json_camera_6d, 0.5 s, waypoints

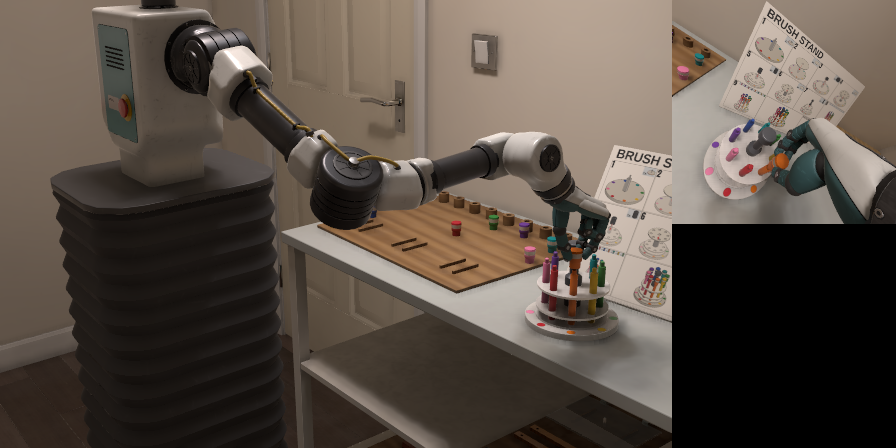R 413 48 1489, 6 93 36, 90 -21 37, 14, tips 16 32 124, 25 61 126, 7 61 125, -10 43 56, -22 42 50. Base. Camera 691, -3 -95 -32
{"arm": {"position": [0.413, 0.048, 1.489], "rotation": [-0.422, -0.307, 0.853, 0.904, -0.206, 0.373], "gripper": 0.014, "thumb": [0.016, 0.032, 0.124], "index": [0.025, 0.061, 0.126], "middle": [0.007, 0.061, 0.125], "ring": [-0.010, 0.043, 0.056], "little": [-0.022, 0.042, 0.050]}, "base": [0.000, 0.000, 0.000]}

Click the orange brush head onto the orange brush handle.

{"arm": {"position": [0.413, 0.060, 1.492], "rotation": [-0.422, -0.307, 0.853, 0.905, -0.206, 0.373], "gripper": 0.000, "thumb": [0.020, 0.059, 0.113], "index": [0.021, 0.044, 0.119], "middle": [0.006, 0.048, 0.119], "ring": [-0.010, 0.042, 0.056], "little": [-0.021, 0.041, 0.051]}, "base": [0.000, 0.000, 0.000]}
